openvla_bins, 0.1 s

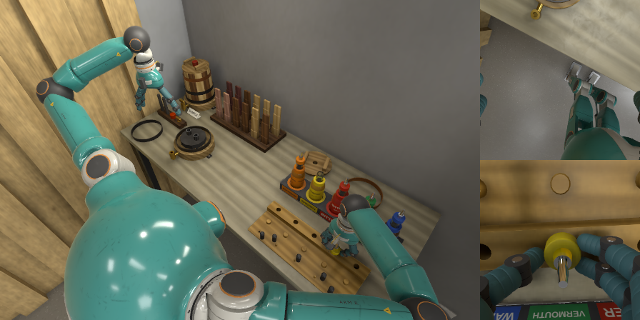R 313 286 897, 5 69 73, -71 -48 51, 26, tips 0 -22 145, 12 23 146, -12 20 147. L -280 -179 955, 5 69 72, 94 20 -26, 126, tips 0 75 145, 12 -74 147, -12 -74 147. Base. Camera 1726, -5 -69 -72

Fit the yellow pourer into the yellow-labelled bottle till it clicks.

128 128 128 128 128 128 50 128 127 128 128 127 128 128 127 128 128 128 128 128 128 128 255 128 128 128 128 128 128 128 128 128 128 128 128
